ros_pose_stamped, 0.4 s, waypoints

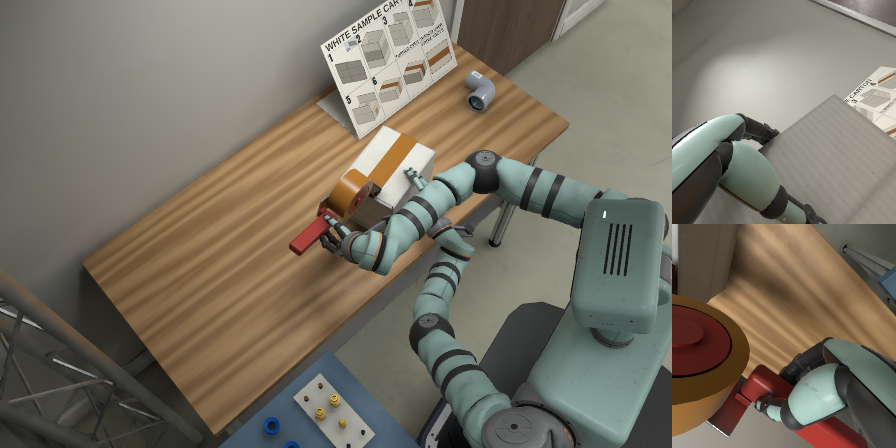R 606 20 266, 96 -28 -7, 0 23 -97, 16, tips 21 25 104, 16 54 105, 3 54 105. L 530 -249 135, 80 -38 -46, -41 20 -89, 81, tips 13 10 103, 18 -89 104, 4 -89 105. Base. Camera 173 512 1419, 31 -38 -87, -81 -58 -4
right_pose: {position: {x: 0.6060, y: 0.0203, z: 0.2655}, orientation: {x: -0.371, y: 0.630, z: -0.496, w: 0.469}}
right_gripper: {position: 0.0159}
right_thumb: {thumb_x: 0.0208, thumb_y: 0.0251, thumb_z: 0.1039}
right_index: {index_x: 0.0165, index_y: 0.0537, index_z: 0.1052}
right_middle: {middle_x: 0.0033, middle_y: 0.0535, middle_z: 0.1050}
left_pose: {position: {x: 0.5303, y: -0.2489, z: 0.1352}, orientation: {x: -0.456, y: 0.722, z: -0.440, w: 0.278}}
left_gripper: {position: 0.0806}
left_thumb: {thumb_x: 0.0127, thumb_y: 0.0101, thumb_z: 0.1031}
left_index: {index_x: 0.0179, index_y: -0.0890, index_z: 0.1043}
left_middle: {middle_x: 0.0036, middle_y: -0.0895, middle_z: 0.1054}
base: {forward: 0.0000, left: 0.0000, turn_left: 0.000}

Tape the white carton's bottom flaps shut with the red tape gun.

right_pose: {position: {x: 0.6059, y: 0.0306, z: 0.2416}, orientation: {x: -0.429, y: 0.561, z: -0.573, w: 0.415}}
right_gripper: {position: 0.0009}
right_thumb: {thumb_x: 0.0195, thumb_y: 0.0497, thumb_z: 0.0936}
right_index: {index_x: 0.0164, index_y: 0.0398, index_z: 0.1002}
right_middle: {middle_x: 0.0035, middle_y: 0.0397, middle_z: 0.0986}
left_pose: {position: {x: 0.5318, y: -0.2492, z: 0.1285}, orientation: {x: -0.459, y: 0.726, z: -0.433, w: 0.273}}
left_gripper: {position: 0.0729}
left_thumb: {thumb_x: 0.0131, thumb_y: 0.0102, thumb_z: 0.1037}
left_index: {index_x: 0.0171, index_y: -0.0756, index_z: 0.1080}
left_middle: {middle_x: 0.0036, middle_y: -0.0775, middle_z: 0.1064}
base: {forward: -0.0001, left: 0.0001, turn_left: 0.000}
